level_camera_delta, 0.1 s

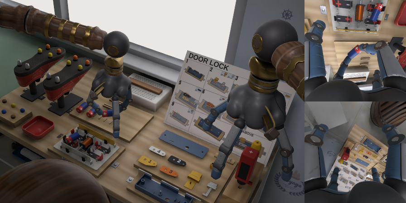R 245 591 604, 0 100 0, -71 0 70, 195, tips 0 -110 179, 109 0 179, 0 109 179, -109 0 179. L -119 814 1003, -12 99 8, -95 -9 -31, 43, tips 0 30 178, 116 0 177, 0 -32 178, -129 0 171. Base. Camera 936, 3 61 79, 100 -5 0

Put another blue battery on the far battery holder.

R500500500500500500500 L496496487498517502485t500487494i501500499m500520491r500500500 B500500500
